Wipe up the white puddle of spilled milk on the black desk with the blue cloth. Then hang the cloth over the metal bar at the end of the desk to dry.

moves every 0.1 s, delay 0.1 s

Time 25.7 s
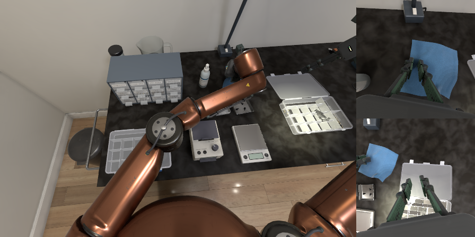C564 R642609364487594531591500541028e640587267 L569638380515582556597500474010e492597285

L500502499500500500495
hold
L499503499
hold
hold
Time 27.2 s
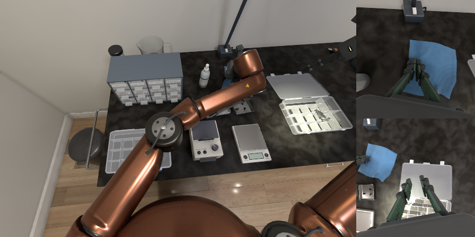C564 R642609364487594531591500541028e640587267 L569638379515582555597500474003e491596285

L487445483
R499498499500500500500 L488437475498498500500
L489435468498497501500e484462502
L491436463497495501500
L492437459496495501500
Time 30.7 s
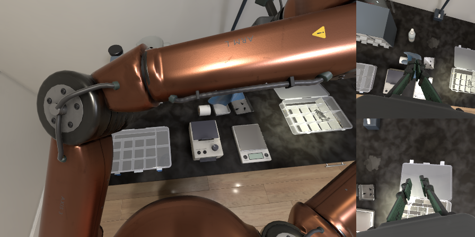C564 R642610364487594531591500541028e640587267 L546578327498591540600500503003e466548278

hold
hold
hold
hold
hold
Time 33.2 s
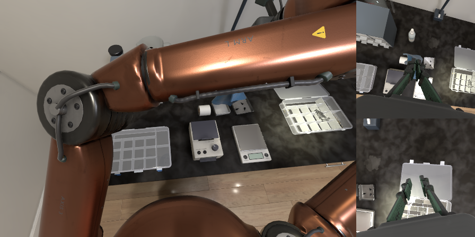C564 R642610364487594531591500541028e640587267 L546578327498591540600500503003e466548278

hold
hold
hold
hold
hold
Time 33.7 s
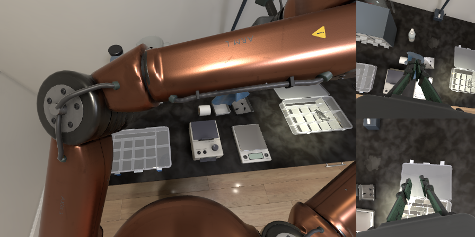C564 R642610364487594531591500541028e640587267 L546578327498591540600500503003e466548278

hold
hold
hold
hold
hold
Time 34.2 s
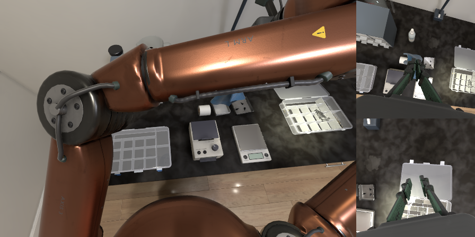C564 R642610364487594531591500541028e640587267 L546578327498591540600500503003e466548278

hold
hold
hold
hold
hold
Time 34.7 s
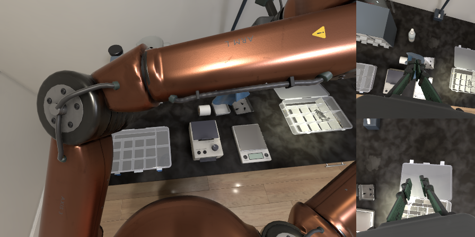C564 R642610364487594531591500541028e640587267 L546578327498591540600500503003e466548278

hold
hold
hold
hold
hold
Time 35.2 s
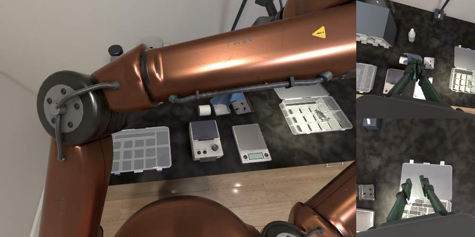C564 R642610364487594531591500541028e640587267 L546578327498591540600500503003e466548278

hold
hold
hold
hold
hold
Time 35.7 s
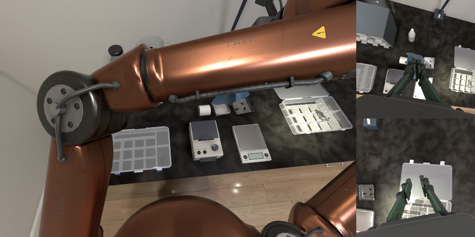C564 R642610364487594531591500541028e640587267 L546578327498591540600500503003e466548278

hold
hold
hold
hold
hold
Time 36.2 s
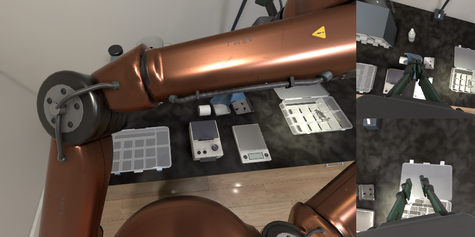C564 R642610364487594531591500541028e640587267 L546578327498591540600500503003e466548278

hold
L487499496499499499500
L473499492
L454498487498498499500e450490503
L439498482496497499500e437484498
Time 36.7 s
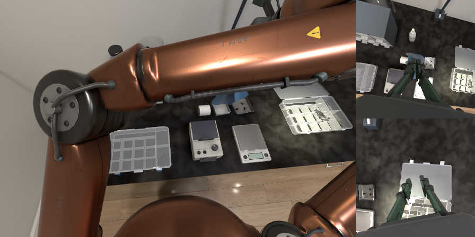C564 R642610364486594531591500541028e640587267 L542578326499592540600500504003e459548280

L430497479495496500500e429485494
L425498477495496500500e427490493
L423499478495496500500e427495491
L422500479495497500500e426491482
L422500480495497500500e428493478
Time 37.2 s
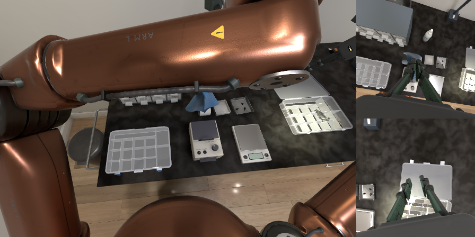C564 R642609364486594531591500541028e640587267 L517577319498593537600499508003e432543276

L422500480495498500500e429497476
L422502482495498500500e431505477
L421503484495498500500e433510476
L421503485495499501500e435514474
R500499499 L421503486495499501500e437516471
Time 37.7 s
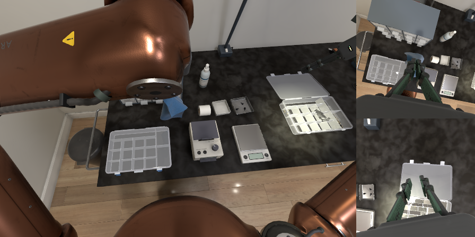C564 R642609364486594531591500541028e640587267 L487578312498595532599499510003e405545267

L421504486e439518468
L421504487496500500500e442519465
L421504487496500500500
L421504487496500500500
L421504487496499500500
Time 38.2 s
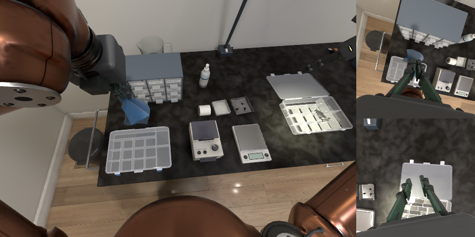C564 R642609364486594531591500541028e640587267 L458579307499596527599499510003e382552254

L422505487496499501500
L425508487496499500500
L430512488
L440520489497500500500
L451529491
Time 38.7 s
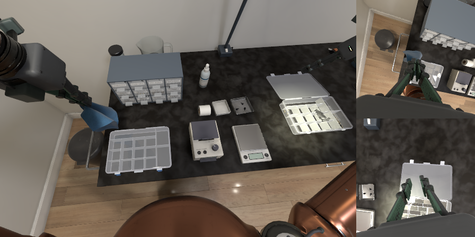C564 R642609364486594531591500541028e640587267 L430582303499597523599499511003e367561238

L466539494498500501500e479518468
L478547496e484515473
L488552497
L494554498
L497553499
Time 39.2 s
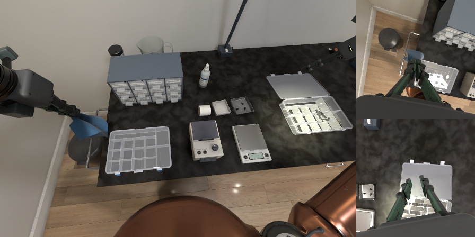C564 R642609364486594531591500541028e640587267 L418598301498598521599500510003e360568228

L498551499
L498548499
L496546498
L490543498
L484538497
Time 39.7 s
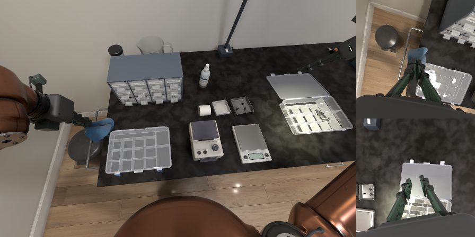C564 R642609364487594531591500541028e640587267 L417617301498598520599500510003e358572224

L475528496
L469518496
L465511496
L463509496
L465511496
